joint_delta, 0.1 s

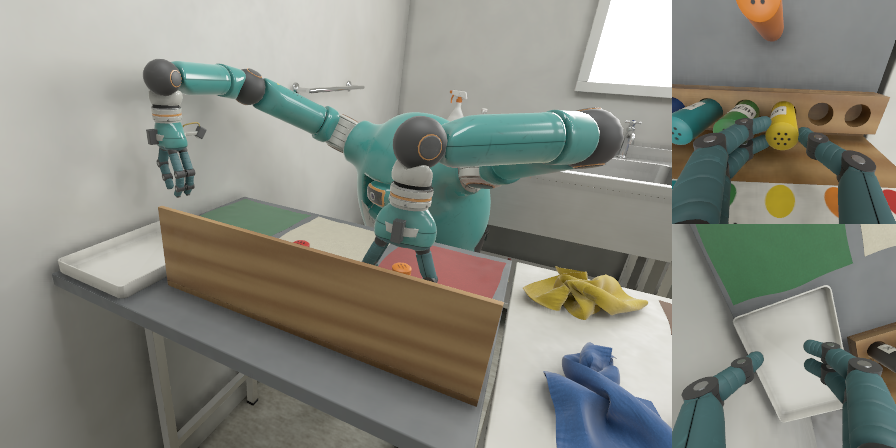R joints 141 57 -106 57 119 -94 -65, 638 -243 141, -2 -1 -100, -2 100 -1, 44, tips 0 -31 146, 12 29 147, -12 30 147. L joints 140 83 -105 91 -71 84 140, 563 328 95, 7 1 -100, -28 96 -1, 27, tips 0 22 145, 12 -21 146, -12 -23 147. Torso joints 357. Base. Camera 1008 612 425, -68 -63 -38, -70 72 5

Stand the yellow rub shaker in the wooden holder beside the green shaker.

R500499500499500500499501t500500500i500500500m500499500 L499500500500499499500498t500501500i500500500m500499500 B500500500
